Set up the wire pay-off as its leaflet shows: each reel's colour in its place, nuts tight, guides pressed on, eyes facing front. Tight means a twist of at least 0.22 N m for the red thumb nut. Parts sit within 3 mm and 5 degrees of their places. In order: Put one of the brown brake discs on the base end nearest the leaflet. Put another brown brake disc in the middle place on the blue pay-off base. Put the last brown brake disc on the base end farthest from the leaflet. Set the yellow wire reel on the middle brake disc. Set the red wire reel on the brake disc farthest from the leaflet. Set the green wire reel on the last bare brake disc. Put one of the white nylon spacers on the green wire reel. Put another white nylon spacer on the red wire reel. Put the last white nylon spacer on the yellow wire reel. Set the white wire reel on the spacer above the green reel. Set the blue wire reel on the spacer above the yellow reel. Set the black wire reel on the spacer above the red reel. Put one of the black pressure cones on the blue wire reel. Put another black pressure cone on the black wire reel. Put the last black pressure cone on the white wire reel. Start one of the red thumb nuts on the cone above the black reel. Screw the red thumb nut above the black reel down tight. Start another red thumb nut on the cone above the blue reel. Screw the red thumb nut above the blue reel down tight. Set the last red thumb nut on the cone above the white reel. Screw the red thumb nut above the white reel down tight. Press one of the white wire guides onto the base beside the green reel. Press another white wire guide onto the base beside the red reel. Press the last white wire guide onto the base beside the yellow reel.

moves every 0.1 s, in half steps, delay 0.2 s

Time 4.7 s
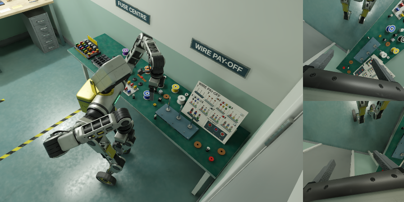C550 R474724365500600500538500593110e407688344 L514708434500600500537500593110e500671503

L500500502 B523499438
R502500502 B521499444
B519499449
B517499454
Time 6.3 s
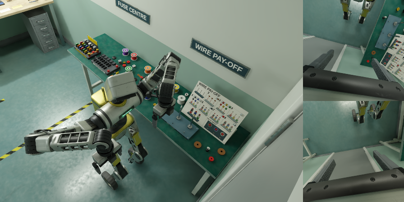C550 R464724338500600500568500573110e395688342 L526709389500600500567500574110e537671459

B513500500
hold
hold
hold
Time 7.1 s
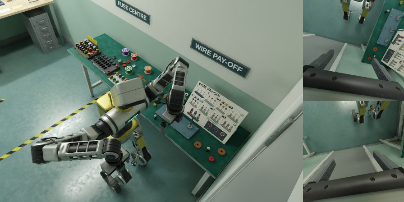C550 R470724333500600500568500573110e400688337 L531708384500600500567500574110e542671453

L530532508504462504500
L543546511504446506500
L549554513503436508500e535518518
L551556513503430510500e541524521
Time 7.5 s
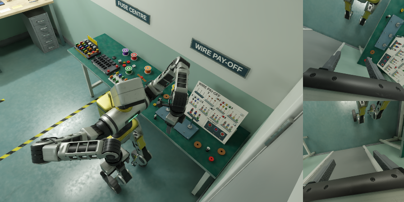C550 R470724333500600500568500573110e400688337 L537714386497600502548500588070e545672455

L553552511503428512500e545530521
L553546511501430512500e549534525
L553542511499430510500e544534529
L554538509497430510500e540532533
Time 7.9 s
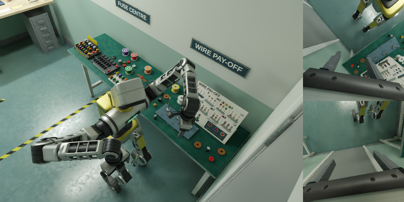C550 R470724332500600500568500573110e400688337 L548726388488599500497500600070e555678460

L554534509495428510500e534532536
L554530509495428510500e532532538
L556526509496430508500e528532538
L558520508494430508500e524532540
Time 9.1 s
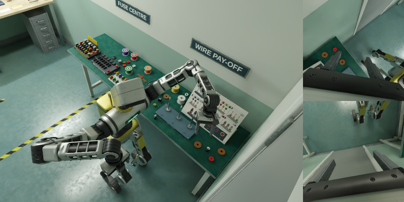C550 R470724333500600500568500573110e400688337 L585741393502594465400500495070e570697483

L563514512490430495500e505516512
L563514514490428495500e508514504
L563516516490428493500e506510498
L563520516493428492500e509510491
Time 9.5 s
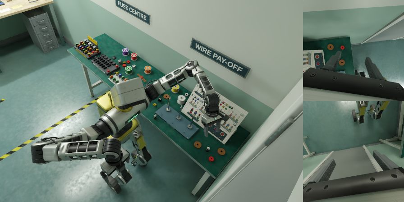C550 R470724333500600500568500573110e400688337 L599744396523590464416500446070e571701486

L563526518493428492500e511510483
L563538518493428492500e512508475
L561550520495428490500e516516467
L559566522497430490500e521524457
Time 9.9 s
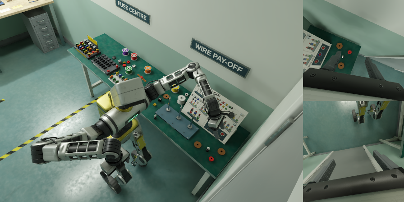C550 R470724333500600500568500573110e400688337 L613750400545587478455500411070e573703483

L557580522499432490500e523534451
L551592519501440490500e523538447
L543598517500448492500e519538445
L535598514500454492500e517546449
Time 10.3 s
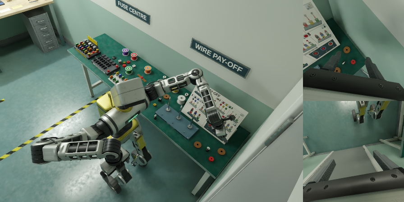C550 R470724333500600500568500573110e400688337 L625766404556583502503501400070e578710472

L529600514500460492500e517558453
L529602514500462494500
L529604514500462494500
L527602512502464494500
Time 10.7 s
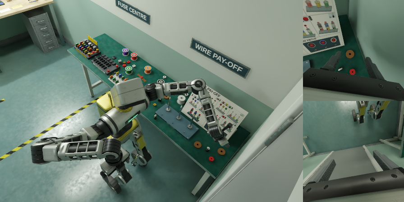C550 R470724333500600500568500573110e400688337 L632788407557580521534500406070e581721461

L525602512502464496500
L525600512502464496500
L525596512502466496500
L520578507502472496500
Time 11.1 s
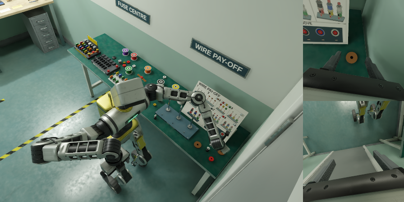C550 R470724333500600499568500573110e400688337 L638810410551577537559500419070e580736447

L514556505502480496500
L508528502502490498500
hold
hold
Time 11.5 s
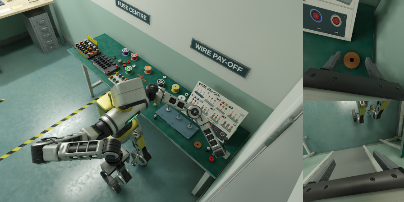C550 R470724332500600500568500573110e400688337 L641823411546575547571500429070e575750436

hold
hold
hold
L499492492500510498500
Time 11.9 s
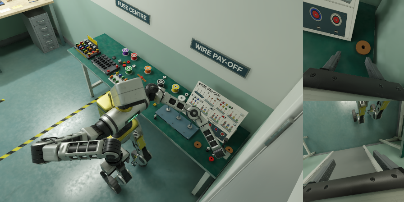C550 R470724333500600500568500573110e400688337 L641823411546575547571500429070e575750436

L499482482500520496500
L499476476502528496500
L502474474502534496500
L513482483502538496500
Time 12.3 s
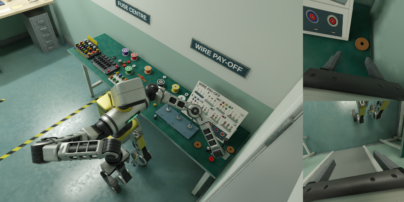C550 R470724333500600500568500573110e400688337 L641820408554574541561500421070e577745439

L528492498502538496500e513488541
L549510521502536496500
L564524538502532496500
L560530542500522498500e505532540
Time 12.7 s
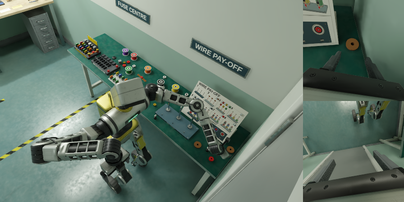C550 R470724333500600500568500573110e400688337 L649819409566571524534500406070e580742447

L544524533500512498500
L523512521500506498500
hold
L500500500
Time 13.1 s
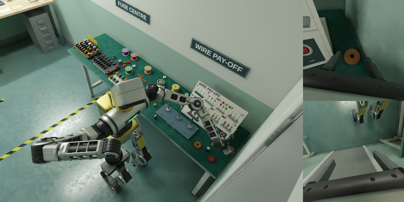C550 R470724333500600500568500573110e400688337 L656823414569570518526500403070e581747453

hold
hold
L508510502500500502500
L516520505
L514526503
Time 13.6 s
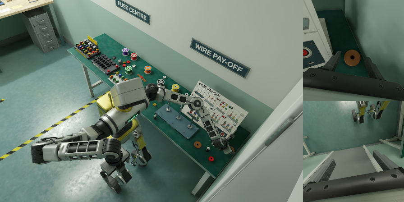C550 R470724333500600500568500573110e400688337 L657823414569570518526500403070e580748453

L506524500
hold
L500504500
hold
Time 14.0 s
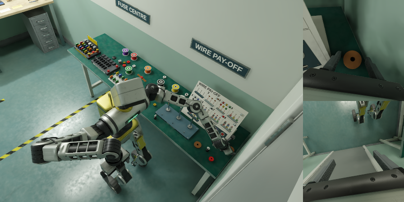C550 R470724333500600500568500573110e400688337 L659828415568571518526500403070e579752450

L500502500500500500460
L500500500500500500460
L500500500500500500460
L500500500500500500490
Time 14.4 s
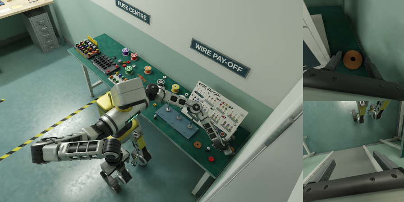C550 R470724333500600500568500573110e400688337 L659828415568571518526500403052e579752450

L500500500500500500490
L500500500500500500490
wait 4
L496472500
L492444500502500500500
L478418499
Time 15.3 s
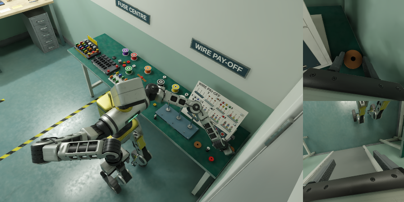C550 R470724332500600500568500573110e400688337 L659826415568571518526500403051e580750451

L462410498
L456402497
Re500500500 L454402497e503436542
L452404497e500440534
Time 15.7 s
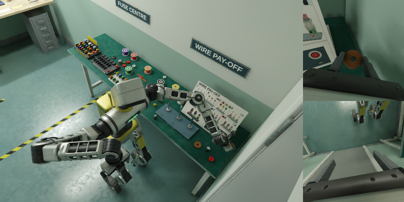C550 R470724333500600500568500573110e400688337 L652808414568571518526500403051e582737461

L452404497
L452404497500498500500
L454408497
L462426498
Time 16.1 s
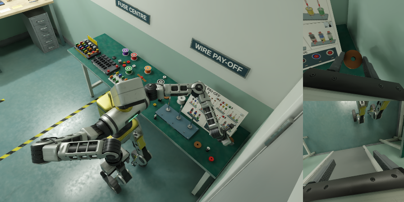C550 R470724333500600500568500573110e400688337 L640784414568571518526500403051e582726469

L474448500
L486472499
hold
hold
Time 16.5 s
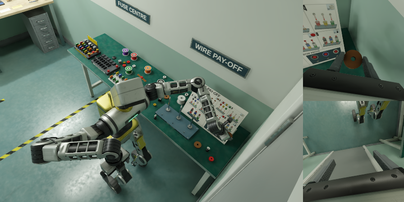C550 R470724333500600500568500573110e400688337 L635775414568571519526500404051e581721472

hold
B497500500
B488500499
B475500498
B462500497
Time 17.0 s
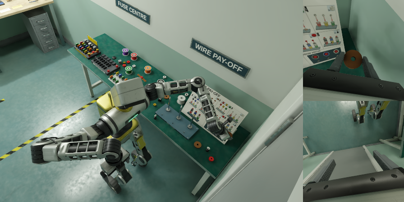C550 R469724333500600500568500573110e399688338 L634775414568571519526501404051e580721473

B452500496
B444500495
B439501494
B436501494
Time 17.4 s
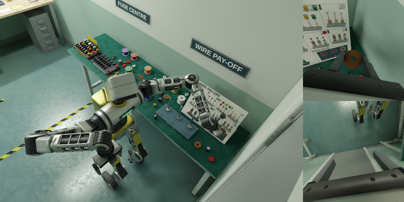C550 R456724345500600500569500573110e383688352 L622775424568571518525500403051e566721484

B436500494
B439500495
B446500495
B454500496
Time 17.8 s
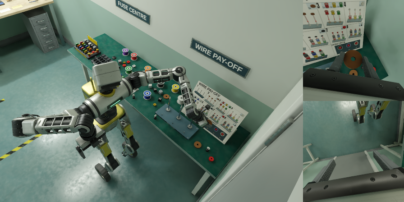C550 R431724366500600500570500571110e362688372 L599775442569571517523500403051e547721501

B464500497
B476500498
B490500499
hold
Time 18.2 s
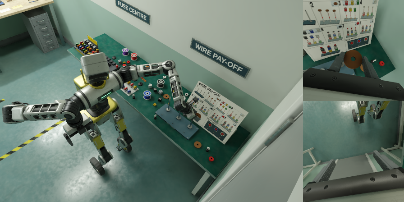C550 R419724377500600499571500571110e349688384 L588775451569571516523500403051e535721512

hold
hold
hold
hold
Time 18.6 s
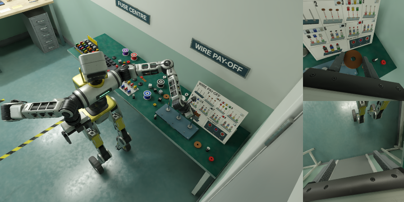C550 R419724377500600500571500571110e349688384 L588775451569571516523500403051e535721512

hold
hold
L503510518500498500500
L508522537500496500500
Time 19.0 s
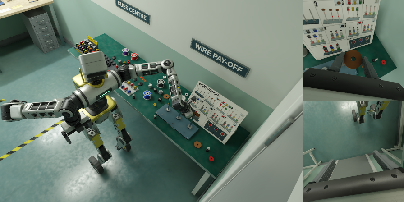C550 R418724377500600500571500571110e349688384 L587775451569571516523500403051e535721512

L509526541500494500500
L508522535
L503512518500498500500
hold
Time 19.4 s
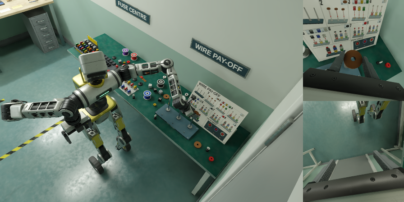C550 R418724377500600500571500571110e349688385 L589780460568571518526500403051e535723517

L500498500
hold
L500502500
L500516500
L500532498
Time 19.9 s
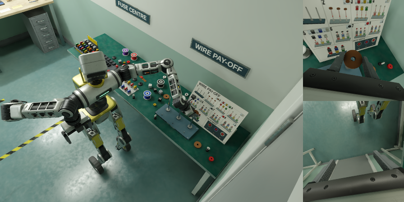C550 R418724377500600500571500571110e349688385 L589780460568571519526500403051e535724518

L500540498
L500546500
L500562500
L500580500e505528478
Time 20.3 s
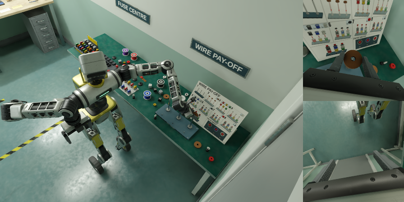C550 R418724377500600500571500571110e349688385 L589788460568571519526500403051e536727516

L504596498e503530478
L502594498498500498500
L502592498
L502586498
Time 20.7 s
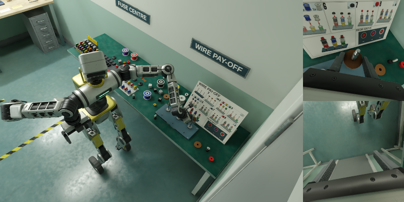C550 R418724377500600500571500571110e349688385 L589807460568570519526500403051e537734511

L502568498
L504546496500500500515
L504522496
L502504498
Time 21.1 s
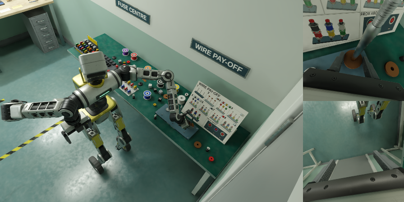C550 R418724377500600500571500571110e349688385 L589822460569570519526500404056e536742507

hold
hold
hold
hold
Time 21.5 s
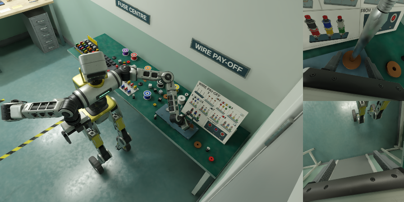C550 R418724377500600500571500571110e349688385 L589822460569570518526500404066e536742506

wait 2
L496472500
L492442498500500500504e503464516
L494414498
L498398500
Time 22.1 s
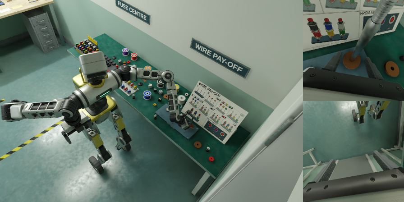C550 R418724377500600500571500571110e349688385 L589816459569570518526500403068e537738508

L500390502
L502392498
L507394484500504500500e495454512
L512404465500510502500
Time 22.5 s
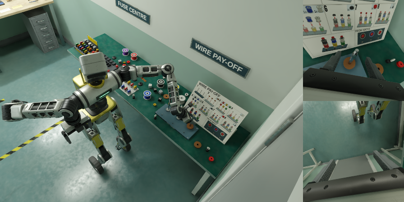C550 R418724377500600500571500571110e349689385 L588791459569570518526500403070e536729515

L522434435500518500500
L530470410502524500500
L532506400500528500500
L530538406500526500500
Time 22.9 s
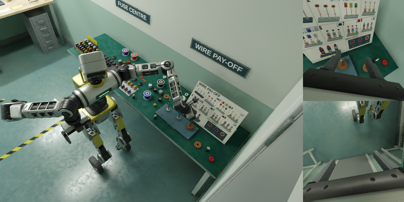C550 R418724377500600500571501571110e349688384 L593779447570571510514500401070e536723509

L525572427500520500500
L517594449498514500500e497544446
L510606465498510500500
L508610472500508498500
